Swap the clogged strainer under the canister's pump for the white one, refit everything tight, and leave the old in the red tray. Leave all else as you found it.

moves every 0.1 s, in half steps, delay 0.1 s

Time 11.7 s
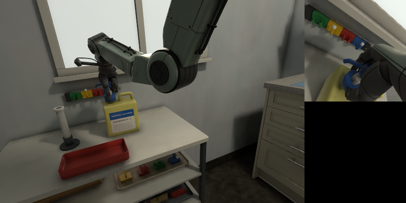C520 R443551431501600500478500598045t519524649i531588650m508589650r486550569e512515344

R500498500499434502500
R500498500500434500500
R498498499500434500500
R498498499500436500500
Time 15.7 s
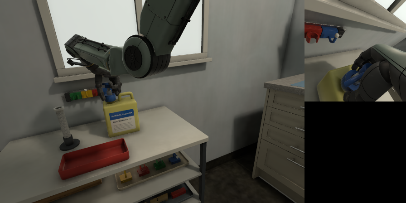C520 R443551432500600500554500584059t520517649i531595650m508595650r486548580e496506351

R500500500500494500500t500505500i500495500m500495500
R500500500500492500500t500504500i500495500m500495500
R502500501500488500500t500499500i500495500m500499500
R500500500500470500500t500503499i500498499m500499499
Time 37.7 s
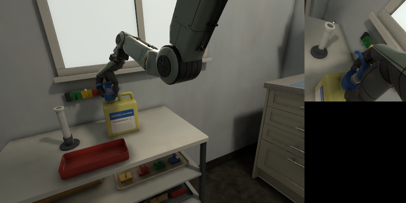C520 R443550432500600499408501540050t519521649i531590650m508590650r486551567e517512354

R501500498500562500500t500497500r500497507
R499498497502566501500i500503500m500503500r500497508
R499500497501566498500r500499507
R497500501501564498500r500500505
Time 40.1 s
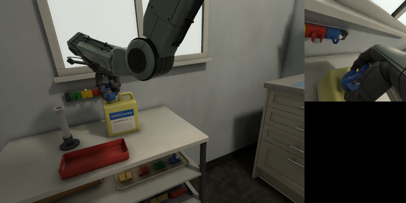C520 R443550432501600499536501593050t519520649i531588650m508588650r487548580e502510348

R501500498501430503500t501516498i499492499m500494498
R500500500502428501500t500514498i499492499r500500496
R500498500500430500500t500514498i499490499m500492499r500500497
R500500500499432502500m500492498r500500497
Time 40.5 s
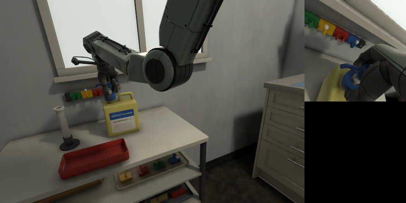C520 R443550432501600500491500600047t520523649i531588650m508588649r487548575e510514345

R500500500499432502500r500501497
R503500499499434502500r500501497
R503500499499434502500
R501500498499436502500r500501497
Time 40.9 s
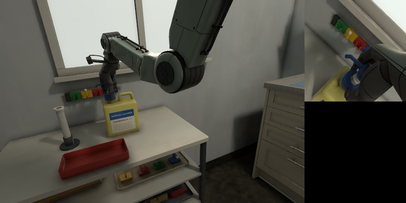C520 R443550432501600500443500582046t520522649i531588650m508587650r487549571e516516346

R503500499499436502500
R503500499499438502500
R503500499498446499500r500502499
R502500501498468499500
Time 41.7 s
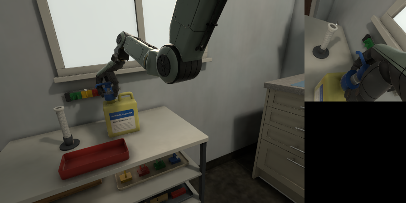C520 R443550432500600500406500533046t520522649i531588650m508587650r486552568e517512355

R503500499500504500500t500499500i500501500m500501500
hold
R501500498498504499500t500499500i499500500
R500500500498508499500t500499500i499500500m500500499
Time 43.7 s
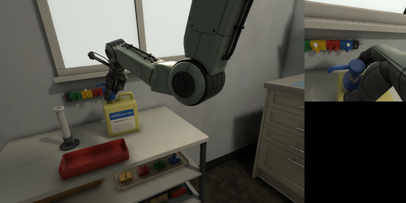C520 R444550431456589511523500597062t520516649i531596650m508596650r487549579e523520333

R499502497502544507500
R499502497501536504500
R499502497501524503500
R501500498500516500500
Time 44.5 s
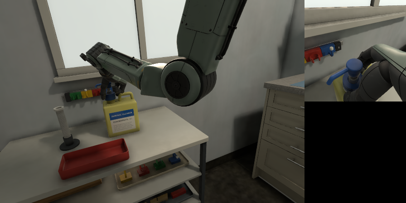C520 R444551431458587528555500583062t520516649i531596650m508596650r487549579e519519333

R499502504500496500500t500505500i500495500m500495500
R501502504500494500500t500505500i500495500m500495500
R501500504500492500500t500504500i500495500m500495500
R501500503500490500500t500499500i500496500m500495500
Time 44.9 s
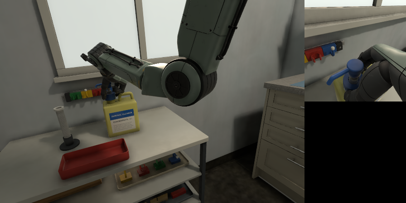C520 R444551432457587526552500585053t520519649i531591650m508591650r487549579e519520334

R501500503500486500500i500496500m500495500
R501500503500468500500i500496500m501500500
R503502503500452500500i500496501m500501500
R502500505500446500500t500505499i500499500m500497499
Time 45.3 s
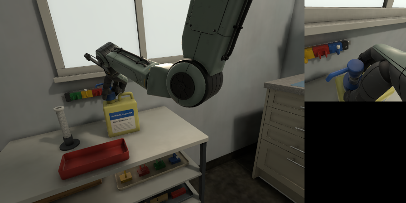C520 R444551432453587515531500595051t520518649i531587650m508588650r487549579e524521333

R501500504500446500500t500516498i499495499m500492498r500500498
R501500504500448500500t501524496i499490498m500488497r500500496
R501498504499448502500t501526495i499488497m500488496
R501498504499448502500t501527494i499486497m499486496r500500497
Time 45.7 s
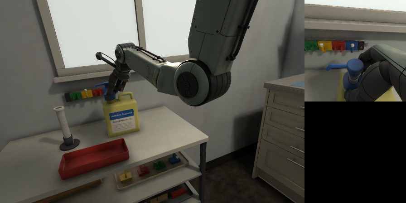C520 R444551432451587498496500600046t520521649i531586650m508587650r487549576e527521335

R501498504500446500500r500500497
R501500504500444500500r500500497
R498500506499444502500r500501497
R499498504499456502500i498486497r500501497
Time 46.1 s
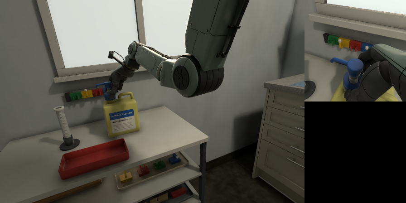C520 R444551432456587478456500590046t520522649i531586650m508587650r487549573e526519343

R500496500
R501494498r500501497
R501490498
R500490500
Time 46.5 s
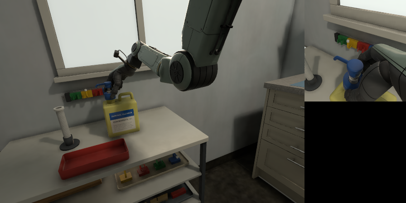C520 R444550432458587472444500583046t520522649i531586650m508586650r487550568e525516349

Rr500501499
R500500500500498500500
hold
hold
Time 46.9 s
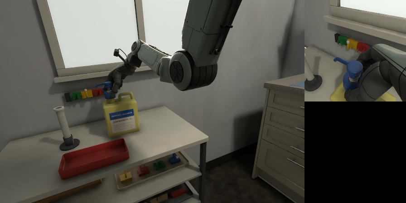C520 R444549432459587472443500582046t520522649i531586650m508586650r487551568e525516350

R500496500500496500500
R499492502500488500500
R499490504501478498500
R499490504498466499500
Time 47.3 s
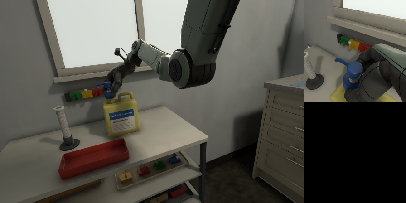C520 R444548432462587468436500577046t520522649i531586650m508586650r487551568e524515353

R496488505498454499500
R494488504500448500500
R497488503500452500500
R497488503500460500500
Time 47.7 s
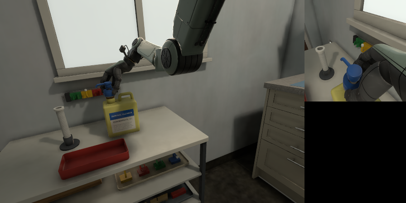C520 R443546432474587458415500553046t520522649i531586650m508586650r487551568e521508364

R497484501500474500500
R500480500500486500500
R500464500500494500500
R500442500
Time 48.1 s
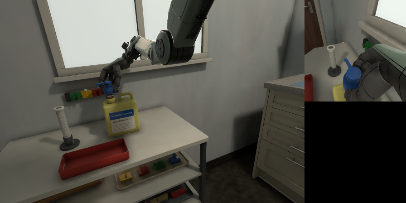C520 R443541433482587454407500537046t520522649i531586650m508586650r487551568e517501373

R498422499
R498410499
R500402500
R500400500
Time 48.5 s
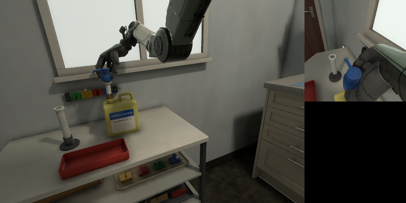C520 R443524433482587454407500537046t520522649i531586650m508586650r487551568e516500375

R500402500
R500408500
R500420500
R501436498
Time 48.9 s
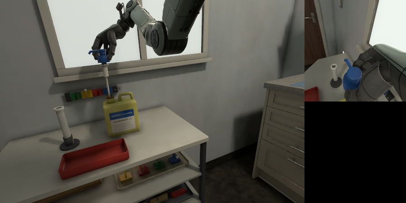C520 R443504433482587454407500537046t520522649i531586650m508586650r487551568e514495380

R508458490500506500500
R517476481501514498500
R528492468503522497500
R534500457508530496500
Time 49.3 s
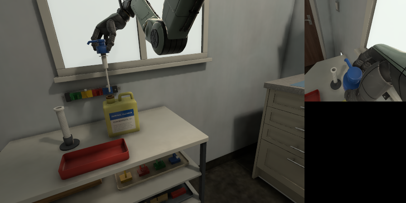C520 R446495430479588456410500544046t520522649i531586650m508586650r487551568e514494381

R538512452511534493500
R539522450512536489500
R537532450514538486500
R536540451517540481500
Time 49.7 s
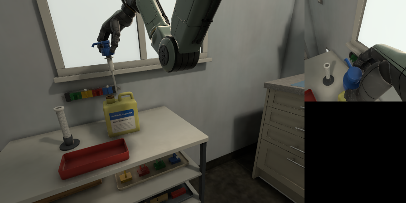C520 R455500419475593473428500569046t520522649i531586650m508586650r487551568e520509362

R535548455521538476500
R531554462522534469500
R526560469521528465500
R524570475522524461500
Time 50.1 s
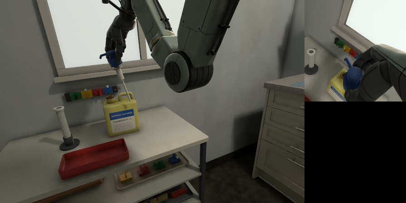C520 R463512411490599494449500586046t520522649i531586650m508586650r487551568e522518343

R522578480524518457500
R523584483523512453500
R522592485524506451500
R524600485524498449500
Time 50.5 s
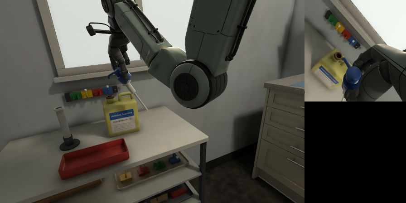C520 R469527408519598508458500591046t520522649i531586650m508586650r487551568e524521332

R528604487524494449500
R535606485524490451500
R538608482524486456500
R544610477523482459500t502526495i498485496m500486496
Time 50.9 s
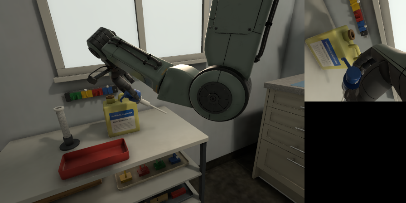C520 R477549406552581527454500589046t520522649i531586650m508586650r487551568e532523321

R547608474522482463500
R547602474519484471500
R540594476514486478500
R528578482509490486500
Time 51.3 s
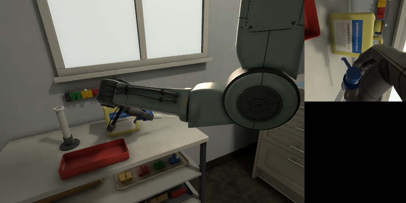C520 R488573401566558547442500582046t520521649i531585650m508586650r487551568e546524312

R516566491504494495500
R506560496
R501558498
R498546499
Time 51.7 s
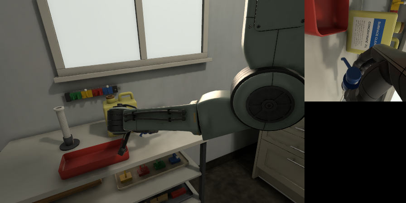C520 R491585400567556550440500580046t520521649i531585650m508586650r487551568e546524312

R500536500
R500530500
R500526500
R500520500500500500500
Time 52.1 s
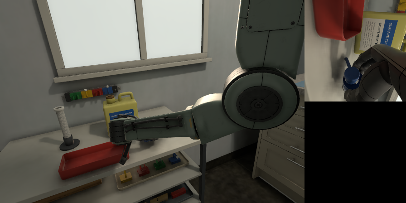C520 R490593400567556549440500580046t520521649i531585650m508586650r487551568e544524313

R500516500
hold
hold
hold
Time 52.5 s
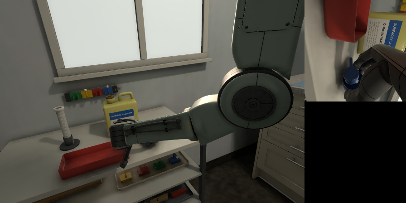C520 R490596400567556550440500580046t520521649i531585650m508586650r487551568e542524314

hold
R500500500501500498500t501514498i499493499m500493498
Rt501500500i500499500m500499500
Rt500499500i500501500m500501500
hold
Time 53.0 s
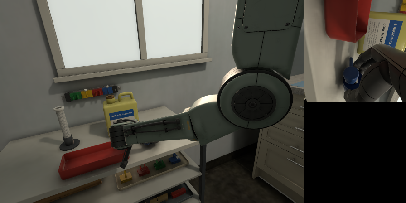C520 R491596400567555550440500580048t520519649i531585650m508586650r487551568e542524314

Rt500501500i500501500m500501500
Rt499500500i500501500m500501500
R496494499t500496500i500505500m500505500r500500501
R493486495499500502500t499493500i500510500m500511500r500498506
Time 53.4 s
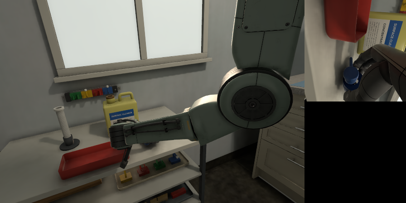C520 R490596400567555550440500580051t520518649i531588650m508588650r487551568e542524314

R487472489t500492500i500512500m500512500r500499506
R482458485t500496500r500499507
R478454484t500499500r500499506
R478456486t500501500r500499505
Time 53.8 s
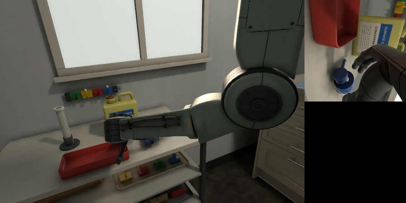C520 R486588397566556550440500580071t520510649i531600650m508601650r487549577e543524314

R482466491r500499503
R489480496498500499500
R496492499
R500496500500500500500
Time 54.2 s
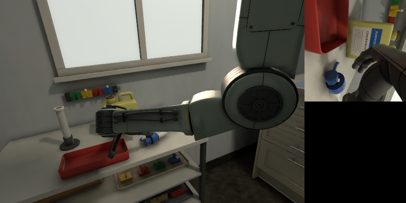C520 R484583395566556549440500580071t520511649i531600650m508601650r487548579e543524314

hold
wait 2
Rt500498500i499504501m500494498
Rt500490500i495512501m499478488
Rt500482500i493518500m499457464
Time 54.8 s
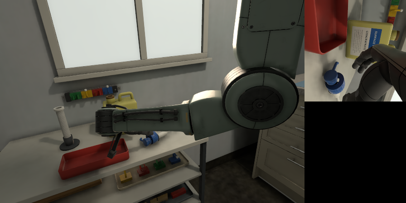C520 R484583395566556549440500580071t520510649i530604651m508596648r487548579e543524314

Rt500480498i493518498m500464454
Rt500486498i493511497m502480457
Rm501494477
hold
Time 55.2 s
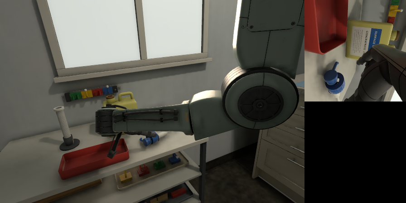C520 R484583395566556549440500580082t519488648i521623649m508554595r487548579e543524314

Rm500499497
Rt500502501i499500500
R493492502500498500500t500505501i500497500
R486480504499496502500t500508501i500494500
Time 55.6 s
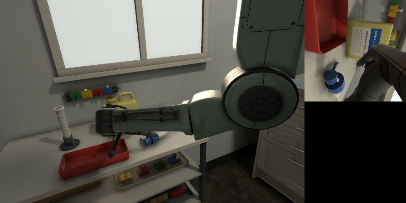C520 R484582396566556550440500580079t519488648i519619650m508552590r487548579e543524314

R475460506496494505500t500510501i500491500
R463442508496490505500t500510501i500491500
R449424512494486506500t500506500i500490499
R441412517493484508500t500504498i500490499
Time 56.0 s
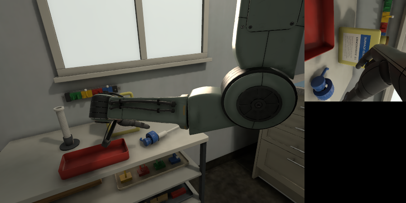C520 R475570397560560552434501575059t520502650i519606650m508552590r487548579e542524314

R433406527492482510500t500503498i500490500
R430408537490480509500t500506499i500495500
R428414548490480509500t500509500i500497500
R426420559490482509500t500510500
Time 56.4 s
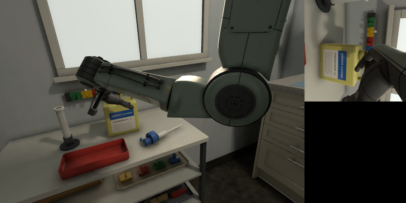C520 R459550405547568556424500564048t520508648i519597650m508552590r487548579e533523319

R428428566490482509500t500506500i500499500
R432438567491480507500t500505500
R442452562492482506500i500496500
R456464552494486506500t500510499i501489499m500500497r500501497
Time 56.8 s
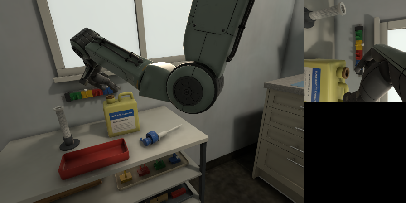C520 R445538418537574556416501555040t520515648i519596650m508552590r487548579e521521327

R472482537496490505500t500501500i500499500m500501500r500500501
R486496522499494504500i500505500m500500501r500500501
R495502509
R499502502
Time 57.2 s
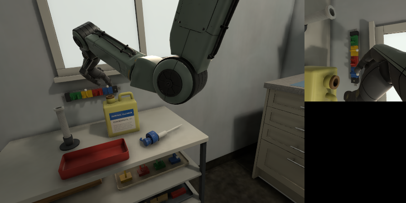C520 R440535426532576556413500549037t520517648i520594650m508552589r487548580e515518334

hold
hold
R501508503
R504520506
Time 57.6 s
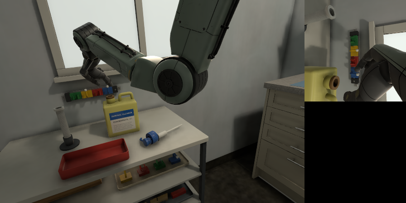C520 R439535426531576557413500549039t520517648i520596649m508552590r487548580e515518334

R507536509498500499500
R509548512
R508554513
R508552513
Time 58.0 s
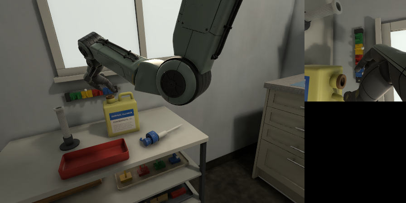C520 R441545428532577556413500549039t520517648i520596649m508552590r487548580e517519334

R507540511
R504524506
R501510503
hold
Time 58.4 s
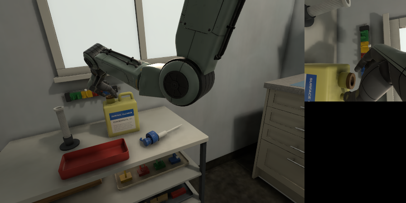C520 R442551430532577556413500549039t520517648i520596649m508552590r487548580e518519333

R500500500
hold
Rt500502500i500498500
R500502500t500506500i500495500
R499502502
Rt500504500i500496500
Rt500503500i500496500
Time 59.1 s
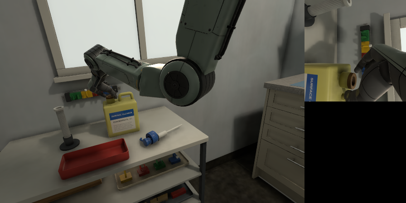C520 R442552430532577556413500549032t520521648i520592650m508552590r487548580e518519333

Rt500503500i500496500
Rt500503500i500497500
Rt500503500i500497500
Rt500504500i500497500
Ri500497500
Rt500504500i500497500
Rt500504500i500497500
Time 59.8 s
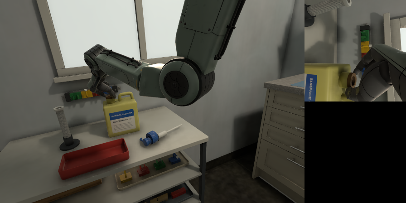C520 R442552430532577556413500549021t520529649i520585650m508552590r487548580e518519333

Rt500502500i500499500
Rt501508498i501492498m500500497r500500498
Rt501515496i502484496m500500496r500500496
Rt501517496i502482496m500500496
Rt501518496m500500496r500500496
Rm500500496r500500497
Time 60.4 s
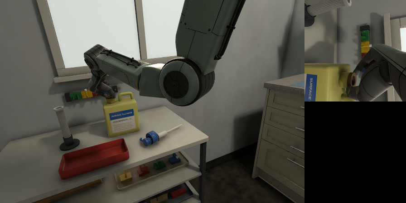C520 R442552430532577556413500549018t520530648i520583649m508552585r487549576e518519333

Rm500500496r500500497
Rm500500496r500501497
hold
R502490501m500500496r500501497
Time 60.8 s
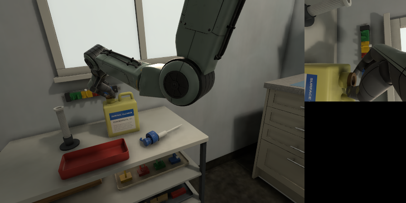C520 R442552430532577556413500549018t520531648i520583650m508552580r487549572e518519333

R502476501
R500456500m500501498r500501497
R500440500
R500424500
